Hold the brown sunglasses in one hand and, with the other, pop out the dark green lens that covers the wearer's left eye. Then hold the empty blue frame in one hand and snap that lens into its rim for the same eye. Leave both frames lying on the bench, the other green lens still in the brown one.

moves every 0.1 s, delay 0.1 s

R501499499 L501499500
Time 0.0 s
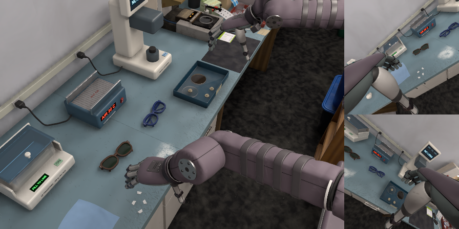C547 R551669482500600500413500550114t515476637i521609641m504609641r487610636l472611618e658615430 L492688360500600500587500450114t515524637i521391641m504391641r487390636l472389618e592614299

hold
Ri501500500r500488501l500497502
Ri502500500m501500500r501451491l498472508
Rm502500500r502429464l501433494
Ri502500500m502500500r504439438l505424460
Rr502472448l507452439
Rr502493470
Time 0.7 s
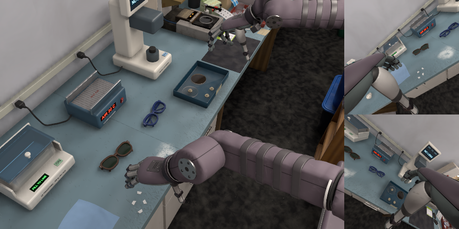C547 R551669482500600500413500550114t515475637i523609641m506609641r490538601l473544612e658615430 L492688360500600500587500450114t515524637i521391641m504391641r487390636l472389618e592614299

Rr500500491l502502482
Rr500499496l501501495
Rr500500498l500501497
Li501500500r500512501l500503502
Li502500500m501500500r501549491l498528508
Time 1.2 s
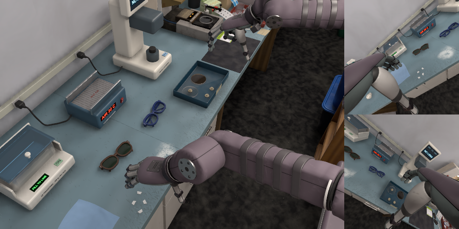C547 R551669482500600500413500550114t515475637i524609641m506609641r491532571l478531564e658615430 L492688360500600500587500450114t515524637i521391641m504391641r487390636l472389618e592614299

Lm502500500r502571464l501567494
Li502500500r504561438l505576460
Lr502528448l507548439
Lr502507470
Lr500500491l502498482
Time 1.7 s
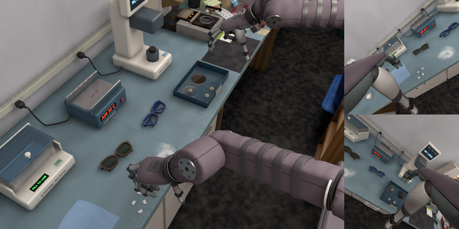C547 R551669482500600500413500550114t515475637i524609641m506609641r491532570l478532563e658615430 L492688360500600500587500450114t515525637i524391641m506391641r491467580l476471585e592614299

Lr500501496l501499495
L498503504r500500498l500499497
L494508513500501500500
L486516526500502500500
L480523538500503500500
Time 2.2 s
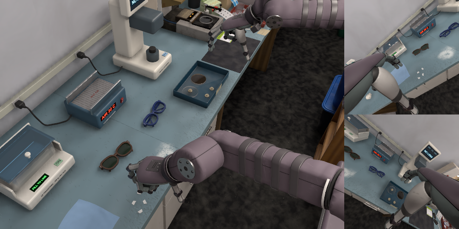C547 R551669482500600500413500550114t515475637i524609641m506609641r491532570l478532563e658615430 L491689362500600500587500450114t515525637i524391641m506391641r491468570l478468563e591615301

L475528546500504500500
L473531549500504501500
L472531550500504501500
R502499500 L473531549501503501500
L473531550501504501500
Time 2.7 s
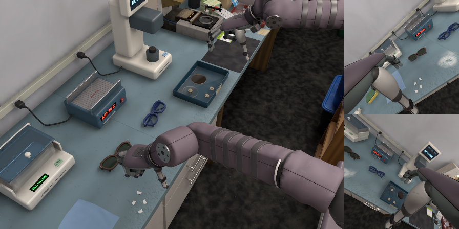C547 R551669482500600500413500550114t515475637i524609641m506609641r491532570l478532563e658615430 L481699378501600499584499446114t515525637i524391641m506391641r491468570l478468563e576622315

L473531549501504501500
L472531550500504501500
R501499499 L472531549500503501500
L474532547500503501500
L476532544501503501500
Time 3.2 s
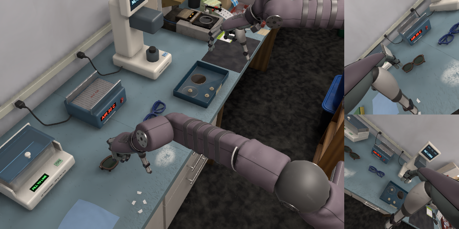C547 R551669482500600500413500550114t515475637i524609641m506609641r491532570l478532563e659615430 L468714402500600499581499441114t515525637i524391641m506391641r491468570l478468563e561638332

L480530536
L485527527
L489521519
L493516514
L495510509
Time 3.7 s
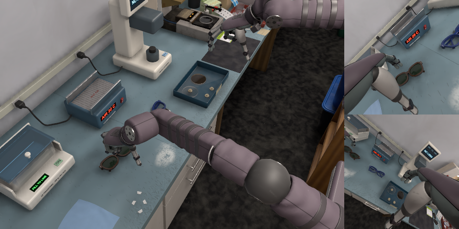C547 R551669482500600500413500550114t515475637i524609641m506609641r491532570l478532563e659614430 L459727418500600500579500439114t515525637i524391641m506391641r491468570l478468563e553657346

hold
hold
hold
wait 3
L502498498
hold
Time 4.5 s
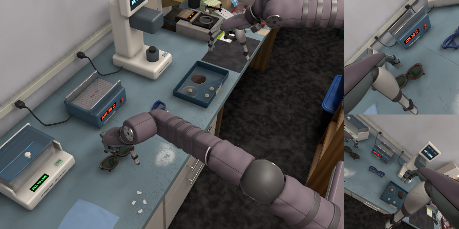C547 R551669482500600500413500550114t515475637i524609641m506609641r491532570l478532563e659614430 L457730420500600500579500439114t515525637i524391641m506391641r491468570l478468563e552662349

hold
hold
L502500499
L502505499
L502512498
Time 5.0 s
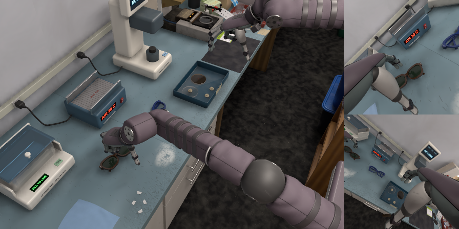C547 R551669482500600500413500550114t515475637i524609641m506609641r491532570l478532563e659614430 L458730420500600500579500439114t515525637i524391641m506391641r491468570l478468563e552661349

L501519498
L501523497500500499500
L505521495
L509516493
L515507489
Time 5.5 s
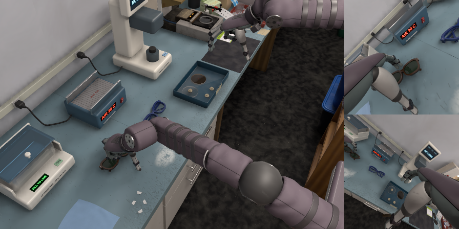C547 R551669482500600500413500550114t515475637i524609641m506609641r491532570l478532563e659614430 L458739419501600500579500439114t515525637i524391641m506391641r491468570l478468563e552663349

L519502486
L521500484
L522499483
L522499483
L522499482
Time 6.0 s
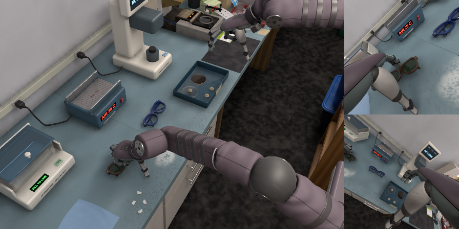C547 R551669482500600500413500550114t515475637i524609641m506609641r491532570l478532563e659614430 L466740413500600500579500439114t515525637i524391641m506391640r491468570l478468563e555652344

L521499483
L519499485
L516499488
L513499490
L507495494
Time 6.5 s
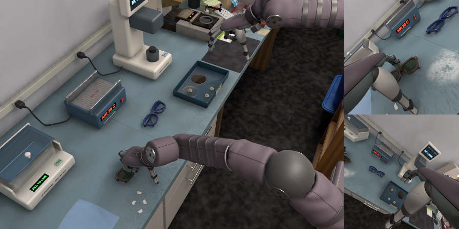C547 R551669482500600500413500549114t515475637i524609641m506609641r491532570l478532563e658615430 L474740407500600500579500439114t515525637i524391641m506391640r491468570l478468563e561642341

L503490498
L500481499
L500475497e500494488
L501471494e502491485
L502471492e503490484
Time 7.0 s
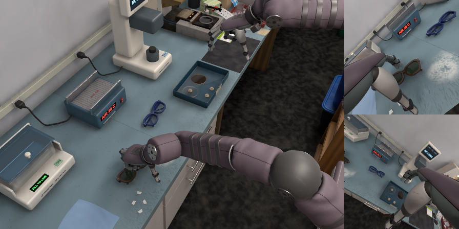C547 R551669482500600500413500550114t515475637i524609641m506609641r491532570l478532563e658615430 L475734406501600500579500439114t515525637i524391641m506391640r491468570l478468563e562639339

L502475491
L502480493
L502488496
hold
hold
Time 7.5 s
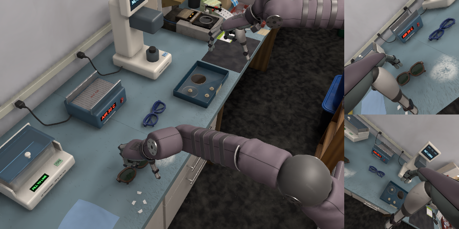C547 R551669482500600500413500550114t515475637i524609641m506609641r491532570l478532563e658614430 L476725403500600500579500439114t515525637i524391641m506391640r491468570l478468563e564635333

L501499499
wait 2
Li498500500m500508500
Li496500500m499533494
Li493500500m499565467
Li493500500m500561448
Lm501538449
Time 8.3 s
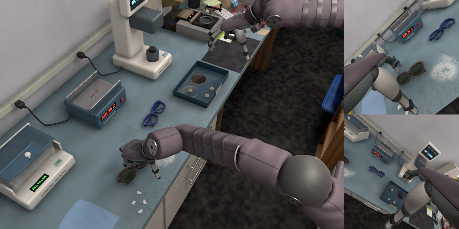C547 R551669482500600500413500550114t515475637i524609641m506609641r491532570l478532563e658614430 L476725403501600500579500439108t515525637i521391641m505413638r491468570l478468563e564635333

hold
Lm501503489
hold
Rt500505502i500494500m500494500 L501499499t500495502i500506500m500500498
Rt500511502i500488500m500488500 L502497497502497496500t500489502i500512500
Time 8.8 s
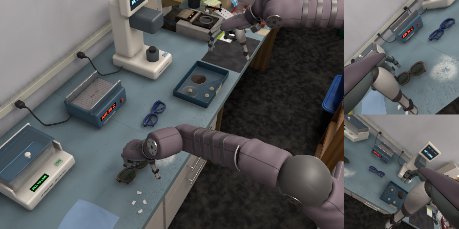C547 R551669482500600500413500550114t515475637i524609641m506609641r491532570l478532563e658614430 L476725403501600500579500439082t515525637i515391641m506465581r491468570l478468563e564635333

R500500498t500511502i500488500m500488500 L504495493505493491500t500489502i500512500
R493505493t500513501i500489500m500488500 L506491488509487485500t500487501i500512500
R484511486500501500500t500512500i500488500m500488500 L508490484512483480500t500488500i500512500
R472520477500502500500t500511500i500488500m500488500 L509489481514480477500t500489500i500512500
R463528469t500509500i500489500m500489500 L510489480514479475500t500491500i500512500
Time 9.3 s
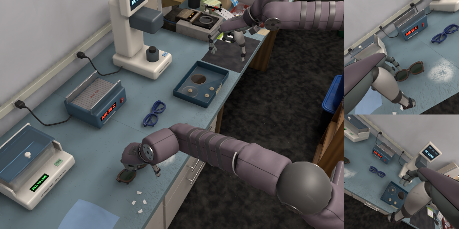C547 R549670480500600500413500550085t515492640i524592641m506592641r491532570l478532563e657615430 L478723400515598510586492449056t515508640i515408641m506465580r491468570l478468563e562635328

R458532464500502500500i500495500m500495500 L511489481514479475500t500488500i500512500
R456534463500502500500t500505500 L511489481514480475500t500488500i500512500
R456534463500503501500t501517499i499492499m500493498r500501497l500500497 L512489481515480475500i500512500
R456534463501503501500t500503500i500497500m500497500r500500499l500500499 L513491481515480475500t500494500i500512500
R456533463501503501500t500513500i499491499m500491499r500500498l500500498 L514492481514479475500t500496500i500512500
